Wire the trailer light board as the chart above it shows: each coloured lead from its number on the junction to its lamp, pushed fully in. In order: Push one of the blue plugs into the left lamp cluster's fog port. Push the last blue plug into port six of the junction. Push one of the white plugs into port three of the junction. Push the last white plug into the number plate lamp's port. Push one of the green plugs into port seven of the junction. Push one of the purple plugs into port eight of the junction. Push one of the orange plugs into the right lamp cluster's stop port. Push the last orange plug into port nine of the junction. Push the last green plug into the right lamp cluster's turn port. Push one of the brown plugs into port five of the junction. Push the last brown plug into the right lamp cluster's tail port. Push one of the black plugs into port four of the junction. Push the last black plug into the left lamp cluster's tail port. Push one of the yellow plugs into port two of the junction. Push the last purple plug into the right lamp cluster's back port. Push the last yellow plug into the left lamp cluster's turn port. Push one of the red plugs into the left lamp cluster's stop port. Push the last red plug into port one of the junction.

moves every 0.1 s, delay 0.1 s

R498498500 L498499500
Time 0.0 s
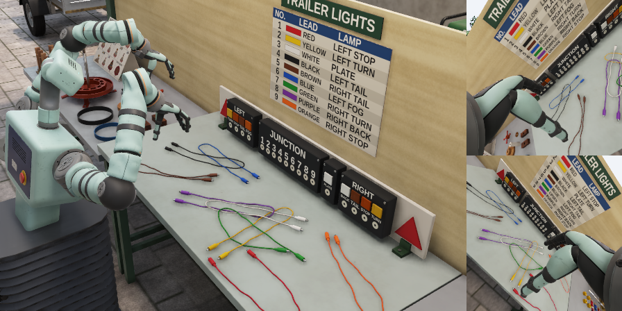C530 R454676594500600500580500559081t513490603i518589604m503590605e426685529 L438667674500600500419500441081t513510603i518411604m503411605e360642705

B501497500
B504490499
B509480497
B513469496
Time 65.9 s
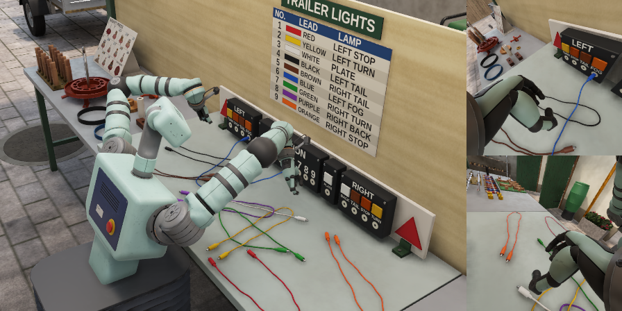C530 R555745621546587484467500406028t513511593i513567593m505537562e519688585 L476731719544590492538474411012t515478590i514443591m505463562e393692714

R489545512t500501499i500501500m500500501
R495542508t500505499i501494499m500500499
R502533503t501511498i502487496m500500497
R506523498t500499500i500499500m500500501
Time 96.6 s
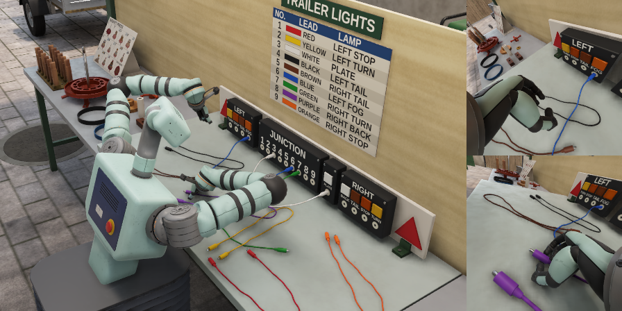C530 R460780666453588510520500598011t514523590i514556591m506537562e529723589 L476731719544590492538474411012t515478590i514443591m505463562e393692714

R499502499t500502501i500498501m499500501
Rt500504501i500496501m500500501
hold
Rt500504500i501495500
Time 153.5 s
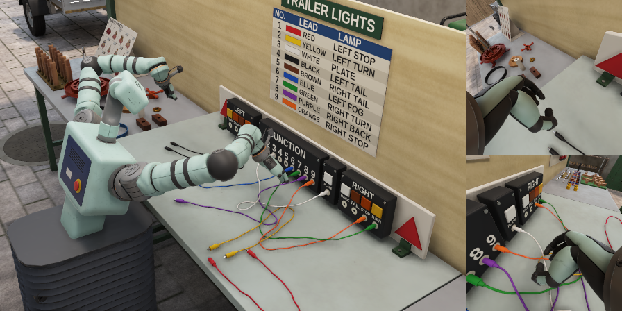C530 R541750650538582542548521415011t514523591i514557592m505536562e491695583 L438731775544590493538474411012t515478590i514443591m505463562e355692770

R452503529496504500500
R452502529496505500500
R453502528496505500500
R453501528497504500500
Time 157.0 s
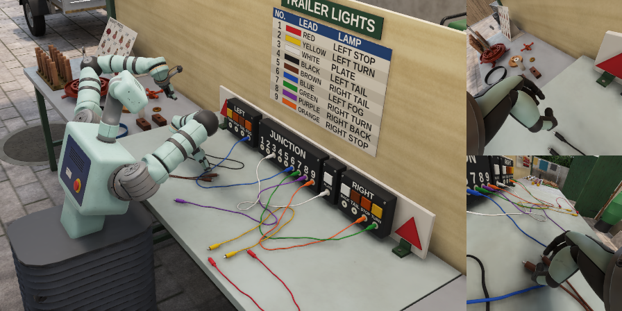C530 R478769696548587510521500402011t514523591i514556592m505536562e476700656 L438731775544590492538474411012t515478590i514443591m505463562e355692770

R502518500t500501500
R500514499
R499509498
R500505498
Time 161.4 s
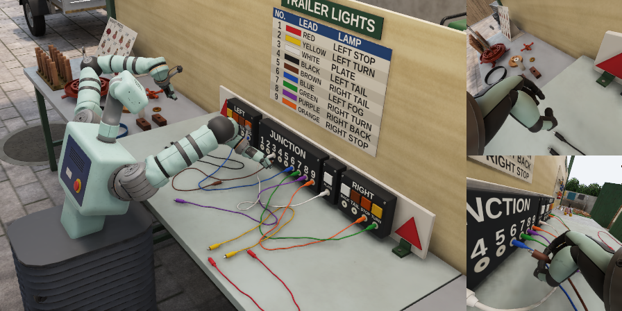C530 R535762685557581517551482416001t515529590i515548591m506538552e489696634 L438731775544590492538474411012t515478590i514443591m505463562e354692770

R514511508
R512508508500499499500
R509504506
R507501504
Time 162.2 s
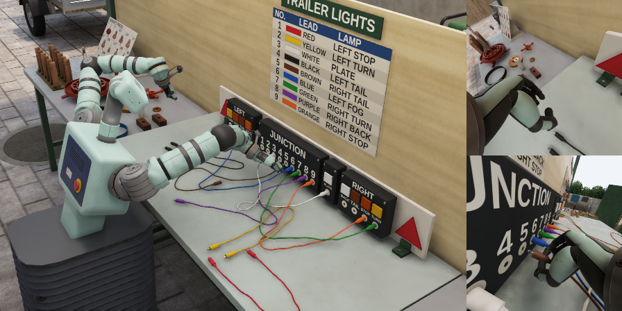C530 R545768691558579518553480418002t514529590i515548591m506538552e490704639 L438731775544590492538474411012t515478590i514443591m505463562e354692770

Rm500500501
hold
hold
R500499498
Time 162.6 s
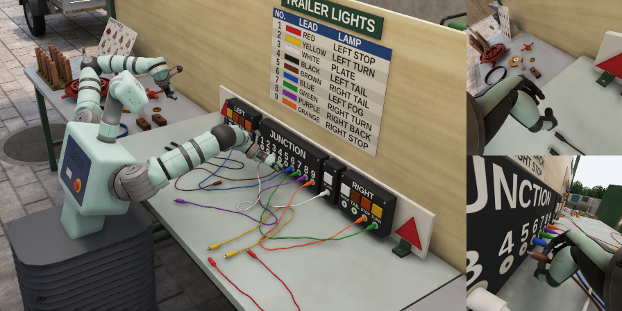C530 R545768691558579519553481418002t514528590i517548592m506538553e490704639 L438731775544590492538474411012t515478590i514443591m505463562e354692770

R501499499
R503499499
R504499500
R505499501
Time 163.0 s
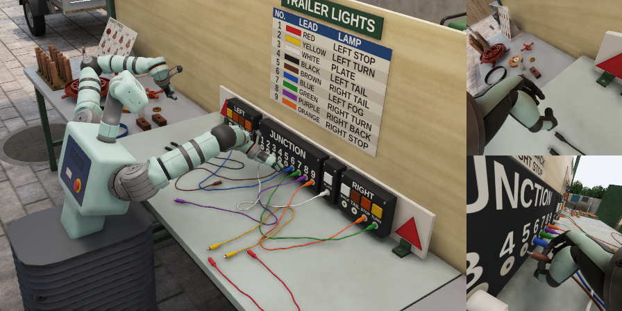C530 R546768691558579519553481418002t514528590i517548592m506538553e490705639 L438731775544590492538474411012t515478590i514443591m505463562e354692770

R505499501
R505499501t501510495
R504499501501499500500t501512494i501490494
R503498501t502514493i502488493
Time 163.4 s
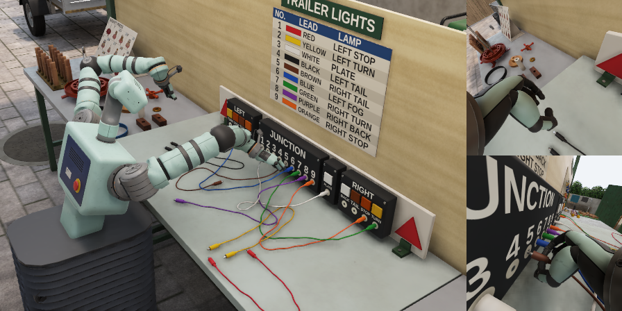C530 R548768692558579518553480417002t513528590i517548591m506538553e490706640 L438731775544590492538474411012t515478590i514443591m505463562e355692770

R502497501t503515492i502486492
R501497501t504517491i503485490
Rt504518489i504483488
Rt504518490
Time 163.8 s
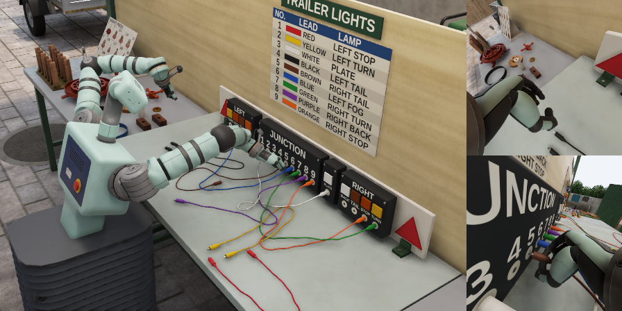C530 R548768693558579519553481417002t512529590i515548591m506538553e490706640 L438731775544590492538474411012t515478590i514443591m505463562e355692770

hold
hold
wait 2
R500497501
R500497502
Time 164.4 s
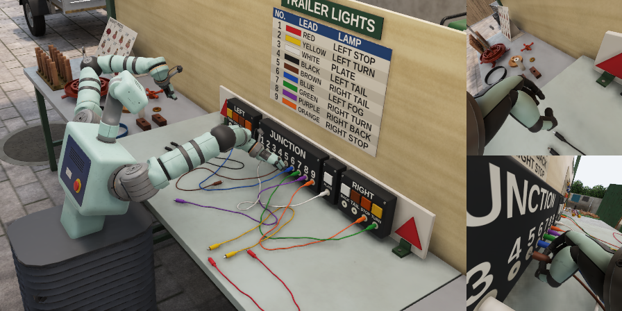C530 R548767693558579519553481417001t513529590i515548591m506538553e490706640 L438731775544590492538474411012t515478590i514443591m505463562e355692770

R499496503
R499496504
R501496505
R503497505
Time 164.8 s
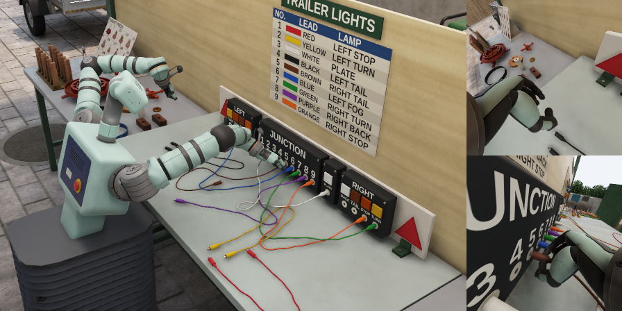C530 R548767693558579519553481417001t513529590i515548591m506538553e490706641 L438731775544590492538474411012t515478590i514443591m505463562e355692770

R504498505
R504498505
R504498504
hold
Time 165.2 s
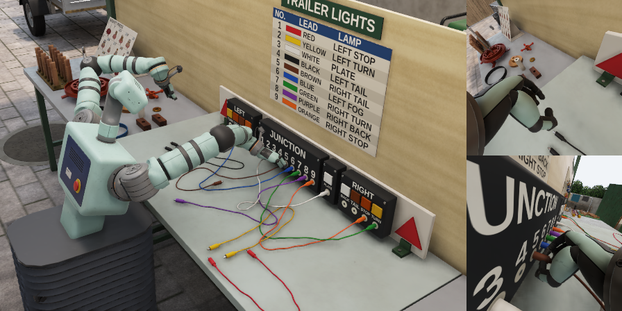C530 R549767694558579519553481417001t512529589i515548591m506538553e490707642 L438731774544590493538474411012t515478590i514443591m505463562e355692770

R501498503
R500498501
R499498501
R498498500
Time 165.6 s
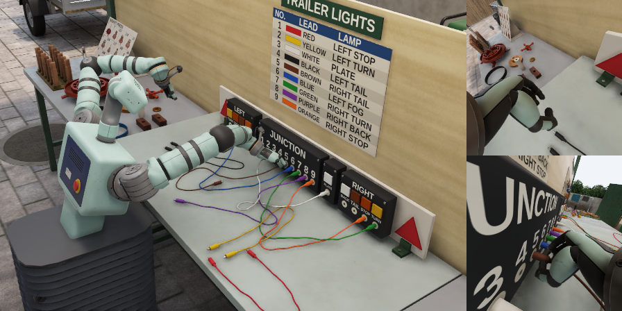C530 R549767694558579519553481417001t512529589i515548591m506538553e490707642 L438731774544590492538474411012t515478590i514443591m505463562e355692770

hold
hold
R499498499
hold
hold
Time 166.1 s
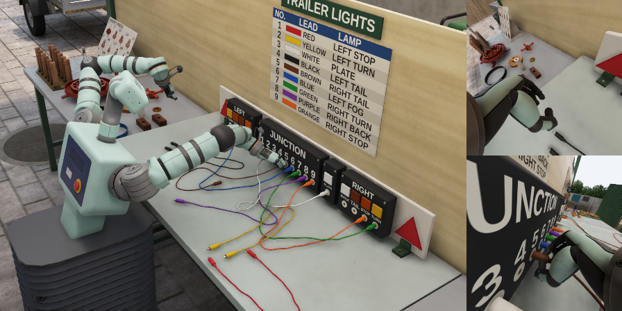C530 R549767694558579519553481418001t514529590i515548591m506538553e490706641 L438731775544590492538474411012t515478590i514443591m505463562e355692770

hold
R499498499
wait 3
Rt503517490i504484490
Rt501509496i502492496
Rt500499500i500499500
Ri500501500
Rt500498500
Rt500498499i500501499
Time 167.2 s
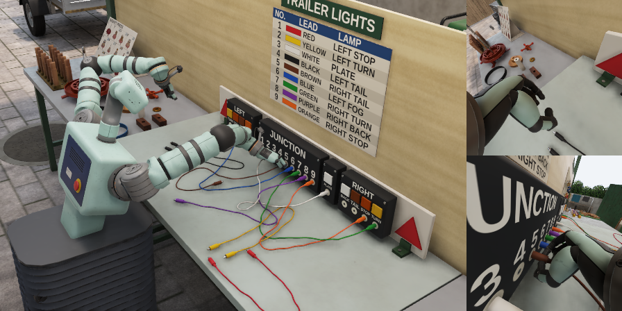C530 R549767694558579519553481418004t514527591i515549592m506538553e490706641 L438731775544590492538474411012t515478590i514443591m505463562e354692770

Ri500502499
Rt500498499
Rt500499500
Rt500501500i499502500m500499502
Rt500501501m500500505
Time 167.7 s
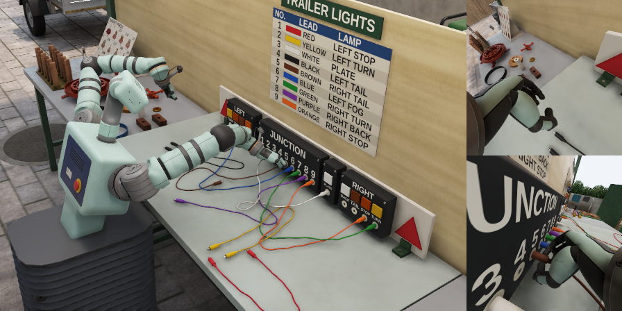C530 R549767694558579519554481418008t514525590i515552591m506538553e490706641 L438731775544590492538474411012t515478590i514443591m505463562e354692770

R500496499t501501501i500501501m500500505
R500492500m500500505
R495485499m499499504
R489476496m500499503
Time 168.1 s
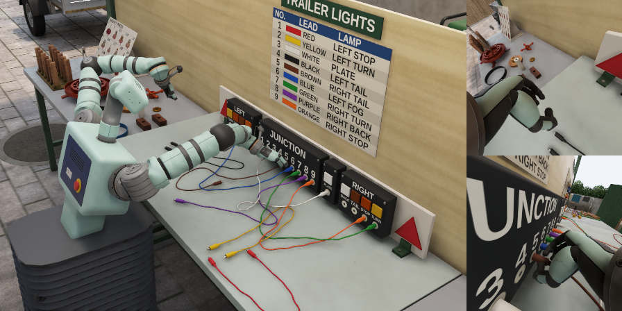C530 R548765694558579519554481418007t514526591i515553592m506537559e490705641 L438731775544590492538474411012t515478590i514443591m505463562e354692770

R477473492501501502500m500499503
R462475488501501503500m500500502
R453482486501501504500
R450490485502501505500
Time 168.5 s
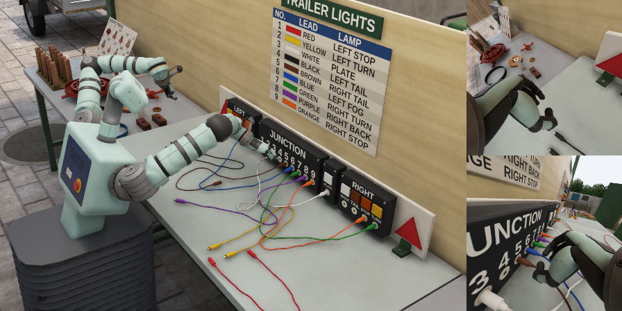C530 R536754691556580520554484417007t515526591i515553592m505536562e487694636 L438731775544590492538474411012t515478590i514443591m505463562e354692770

R449495486502501505500
R448497486501501505500
R447498486501501505500
R447499486502501505500
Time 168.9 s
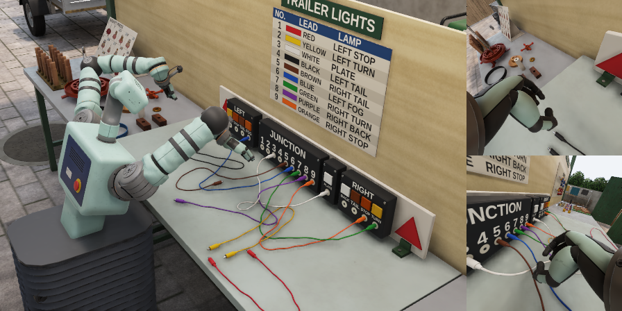C530 R513753686551583522554489416007t515526591i515553592m505537562e484685632 L438731775544590492538474411012t515478590i514443591m505463562e355692770

R447501486502501505500e497497501
R448503486501501505500e498501505
R451509487501501505500e499505510
R455515489501501505500e501510514
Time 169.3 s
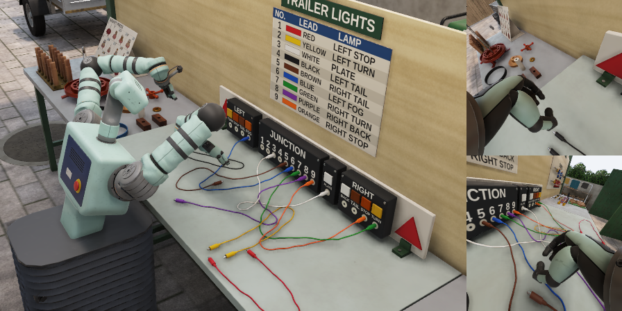C530 R490754680546585524554495416007t515526591i515553592m505537562e482682632 L438731775544590492538474411012t515478590i514443591m505463562e355692770

R469519493501501504500e504516515
R488522499501501503500
R500519503501500503500
R503512502
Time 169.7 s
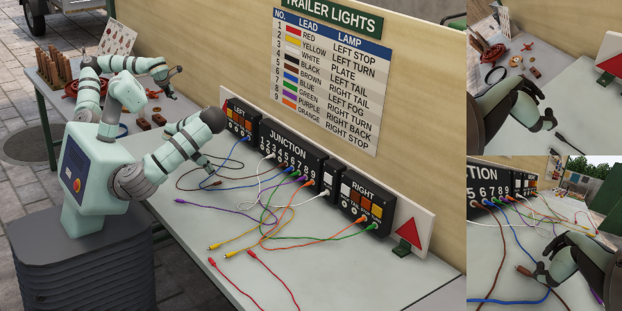C530 R479763679542587525553499415007t515526591i515553592m505537562e483688637 L438731775544590492538474411012t515478590i514443591m505463562e355692770

R502505500
hold
hold
hold
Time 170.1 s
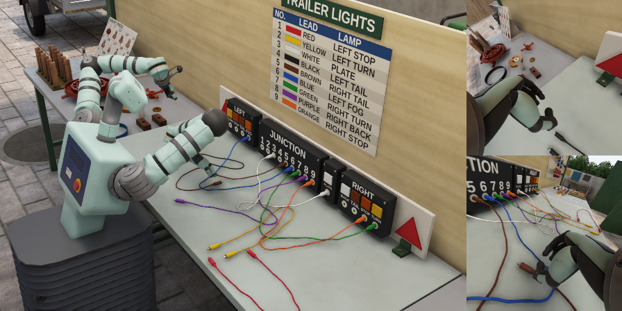C530 R480765679541587526553500415007t515526591i515553592m505537562e484690638 L438731775544590492538474411012t515478590i514443591m505463562e355692770

hold
R501501500500501500500t500497500i499503500
R503505501
R506510504500502500500
R508514506
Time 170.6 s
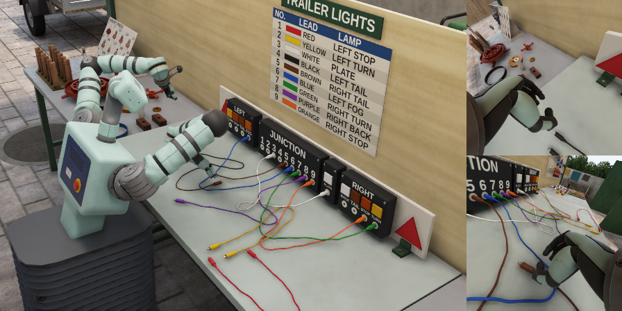C530 R481766680541588525552500415008t515525591i515554592m505537562e484691639 L438731775544590492538474411012t515478590i514443591m505463562e355692770

R507519504501502500500
R504521502
R502518500
R501514499500500500500
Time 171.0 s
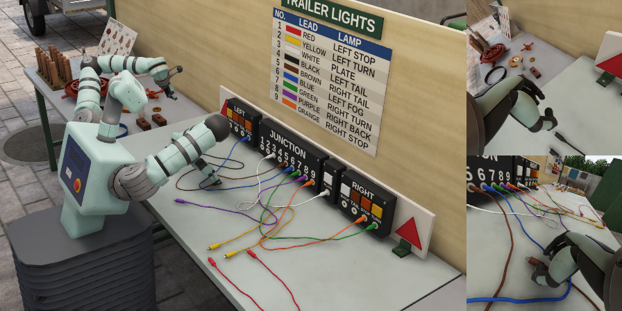C530 R484775682542587524550500413011t515523591i514556592m505537562e486698642 L438731775544590492538474411012t515478590i514443591m505463562e355692770

R500509499
R499505499
hold
hold
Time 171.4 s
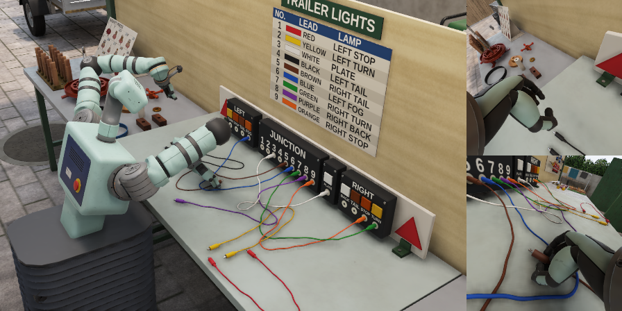C530 R484780682542587524550500413011t515523590i515556591m505537562e486701644 L438731775544590492538474411012t515478590i514443591m505463562e355692770

hold
Rt498499501m500500501
Rt499502501i500498501
Rt499505501i500496501
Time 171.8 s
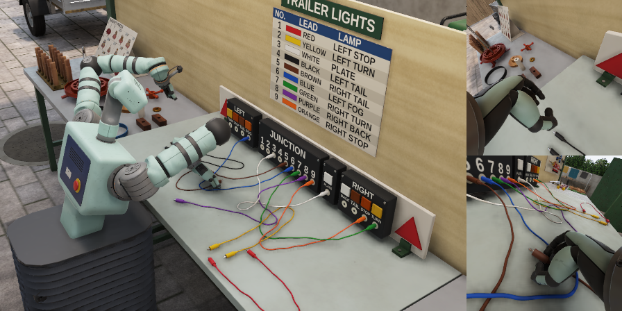C530 R484780682542587524550500413011t515523590i515556591m505537562e486701644 L438731775544590492538474411012t515478590i514443591m505463562e355692770

Rt499505500
Ri500495501
Ri501495501
hold
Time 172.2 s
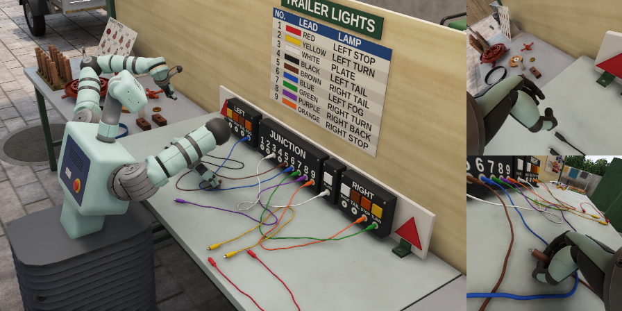C530 R484780682542587524550500413005t516527590i515552591m505537562e486701644 L438731775544590492538474411012t515478590i514443591m505463562e355692770

Rt499500499i500498499
Rt500507496i501492495m500500498
Rt501514492i502486491m500500497
Rt501516491i503485491
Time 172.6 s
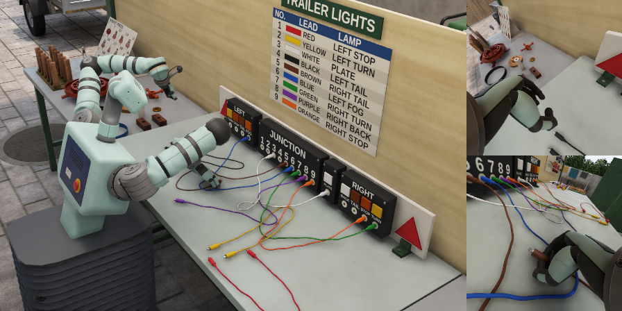C530 R484780682542588524550500413002t516528589i515549590m505537561e486701644 L438731775544590492538474411012t515478590i514443591m505463562e355692770

Rt502517492i503485492m500500497
hold
Rm500500497
hold
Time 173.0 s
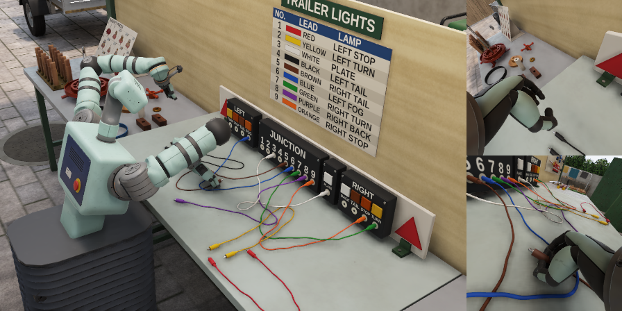C530 R484780682542587524550500413001t516529589i516548590m505537558e486701644 L438731775544590492538474411012t515478590i514443591m505463562e355692770

hold
R500494498t502516491m500500498
R501487498
R506475494500500499500t501514492i503486491m500500498
R512466489t501510496i502490494m500500498
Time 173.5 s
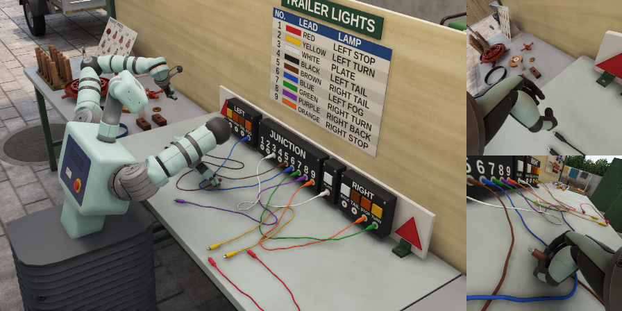C530 R484779682542588524550500413001t516529589i515548591m505537556e486699643 L438731775544590492538474411012t515478590i514443591m505463562e355692770

R522465481501500499500t500506498i501493496m500500498
R531468474501499499500m500501498e508481457
R537472471500499499500t501507497i502492496e508485453
R539476470500500498500t501510495i502490494
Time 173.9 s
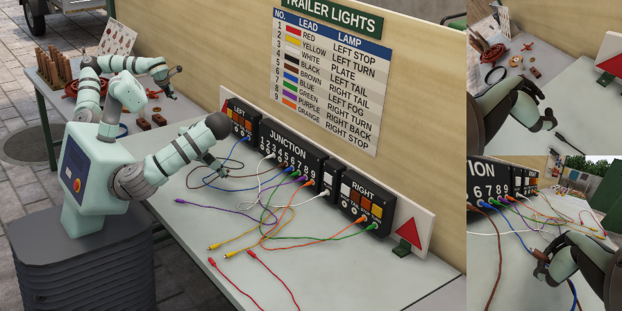C530 R492765676543587525550500414002t515529590i515549591m505537553e488689628 L438731775544590492538474411012t515478590i514443591m505463562e355692770

R539480468t501512494i502489493
R540484468t502513493i503487492
R541488467500499498500t502515492i502486491
R542492467t503516491i501484489
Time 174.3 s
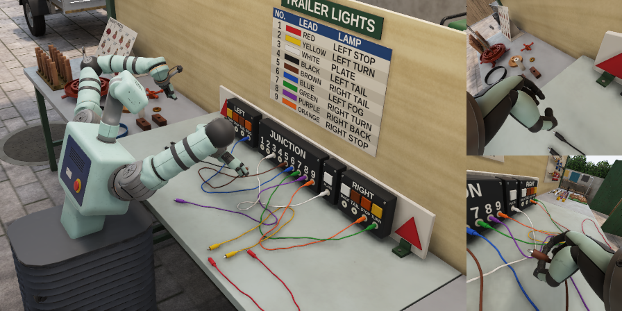C530 R511755661544586526551500414002t515529589i518548591m505538552e489684606 L438731775544590492538474411012t515478590i514443591m505463562e354692770

R543496467500500498500i503485490
R543498466500500498500t502517491i503484490
R543498466
R543499467500500498500
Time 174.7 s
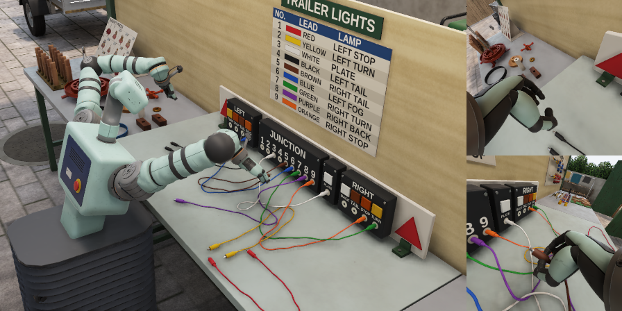C530 R530753647545585527552499415001t516529589i516548591m505538552e489688588 L438731775544590492538474411012t515478590i514443591m505463562e355692770

R542500466
R542500467500499498500
R543501467500499497500
R543503466
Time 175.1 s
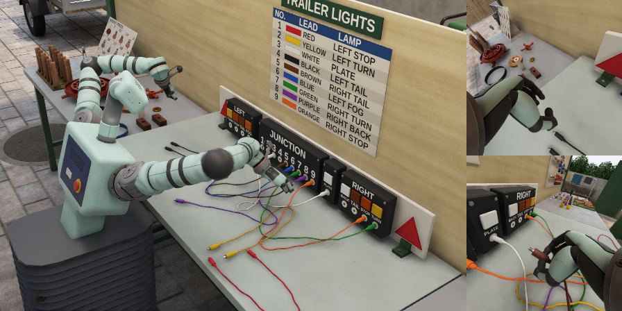C530 R549753632546585527553499415001t515530589i516548591m505538552e488694576 L438731775544590492538474411012t515478590i514443591m505463562e355692770

R542506467500500498500
R542507468
R541509469500499498500
R539510472
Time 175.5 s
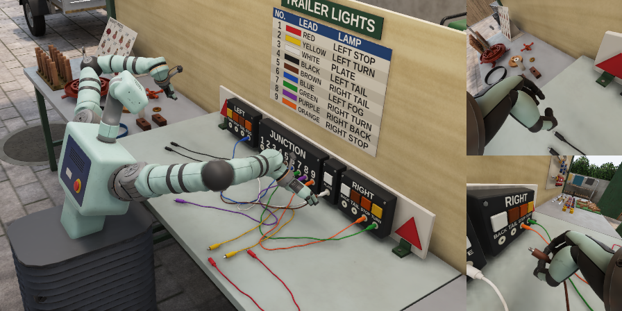C530 R568756617547584527553498415001t515530589i516548591m505538552e488699571 L438731775544590492538474411012t515478590i514443591m505463562e355692770

R536511479501500498500
R532513487501500498500
R526514497500499498500
R519514505e513509525
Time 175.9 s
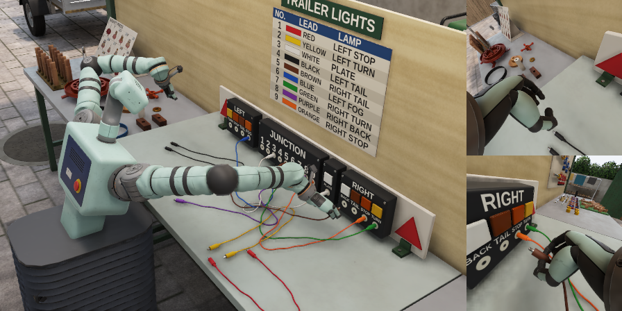C530 R585762608548583529554498416001t515530589i516548591m505538552e491704574 L438731774544590493538474411012t515478590i514443591m505463562e355692770

R515511509t503516492i503483489
R513508509500500498500
R511505508
R509501507
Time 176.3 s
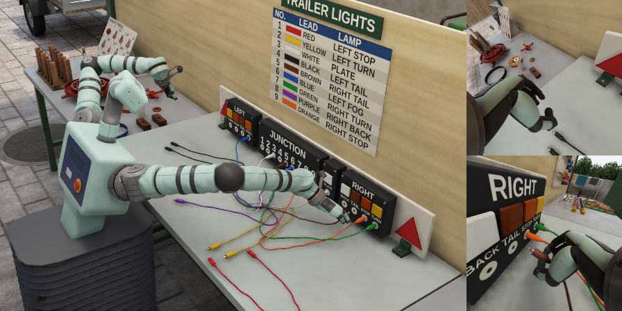C530 R592767610549583529554497416001t516530589i516548591m505538552e496708583 L438731775544590493538474411012t515478590i514443591m505463562e355692770

R505499504t502513494i503487492
R502498502t501509497i502491495
Rt501507497i502492496
R499498500
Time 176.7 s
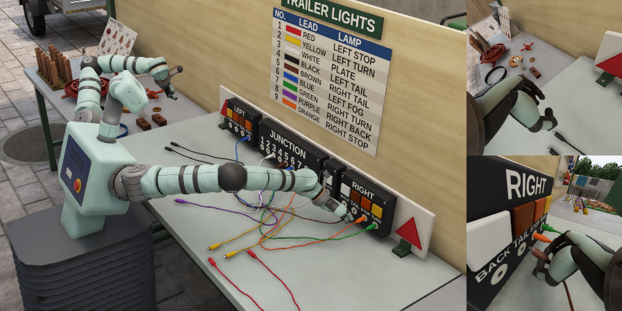C530 R596769612549582529554497416002t517529590i516548591m505538552e498710587 L438731775544590492538474411012t515478590i514443591m505463562e354692770

hold
hold
hold
hold
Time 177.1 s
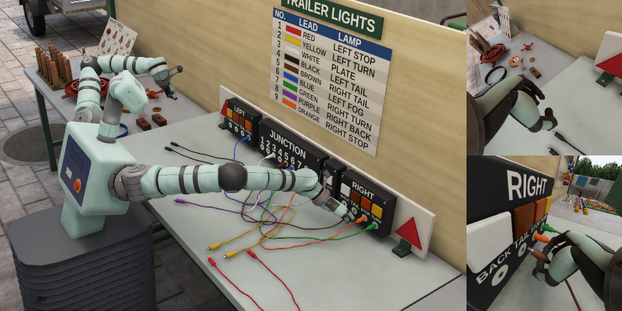C530 R596769613550582529554497416002t517528590i517548591m505538552e498710587 L438731775544590492538474411012t515478590i514443591m505463562e354692770

hold
R498497501
hold
R498498501
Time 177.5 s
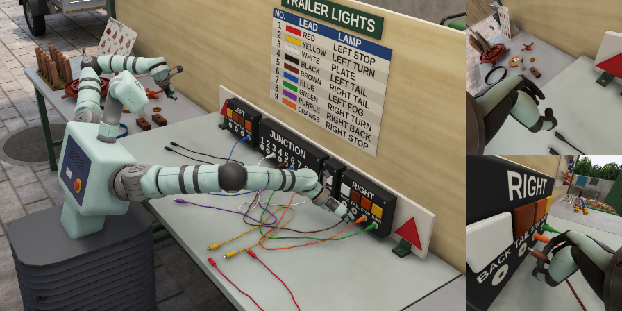C530 R596768613550582529554497416002t517528590i517548591m505538552e498710587 L438731774544590492538474411012t515478590i514443591m505463562e354692770

hold
hold
R498499500
R499500501
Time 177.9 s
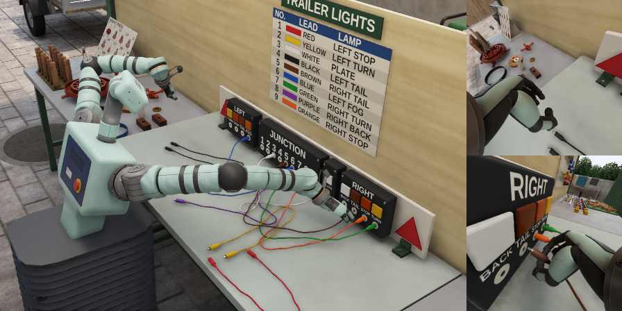C530 R596768613550582529554496416002t517528590i517548591m505538552e498710587 L438731775544590492538474411012t515478590i514443591m505463562e354692770

R500501502
R500502503
R501501503
R502499503
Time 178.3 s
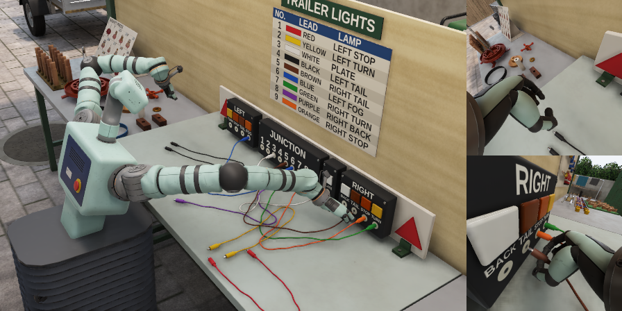C530 R596770614549582529554497416002t517528590i517548591m505538552e498711589 L438731775544590492538474411012t515478590i514443591m505463562e354692770

R502497502
R501496502
R500495501t501509496i500491495
R500494501t502511495i501489494
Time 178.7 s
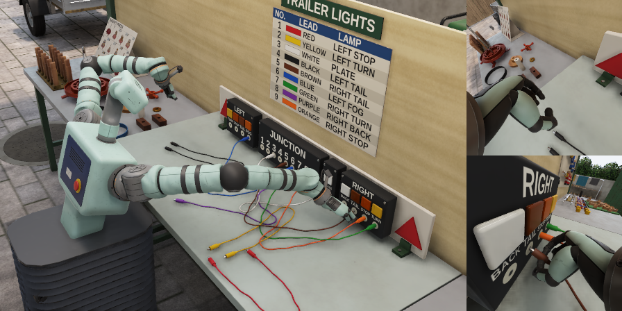C530 R598770615550582529554497416002t516528590i517548591m505538552e499712590 L438731774544590493538474411012t515478590i514443591m505463562e355692770

R499494501t502513493i501488492
Rt503515492i503487492
Rt503517491i503486490
Rt503518490i503484489
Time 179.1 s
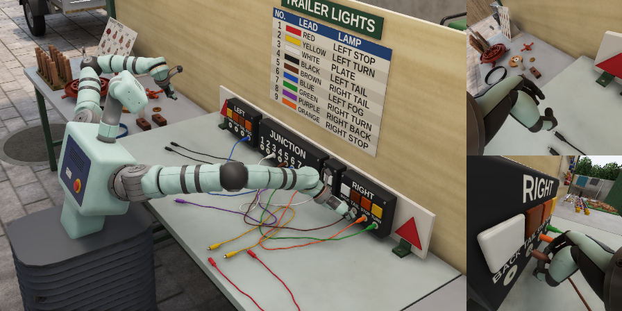C530 R598768615550582529554497416002t516529590i516548591m505538552e499711590 L438731774544590493538474411012t515478590i514443591m505463562e355692770

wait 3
R499496501
R500495501
R500494501
R500493502
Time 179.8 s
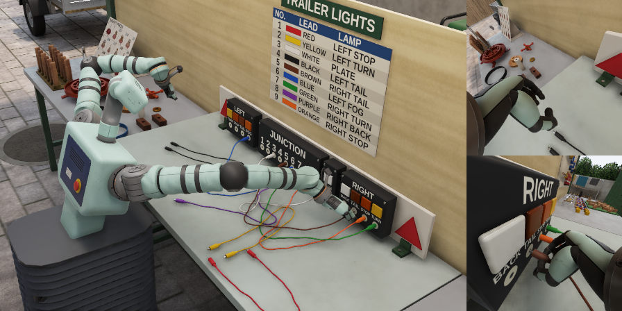C530 R598768615550582529554497416001t516529590i516548591m505538552e499711590 L438731774544590493538474411012t515478590i514443591m505463562e355692770

R502494503
R503496505
R504497506
R505497506
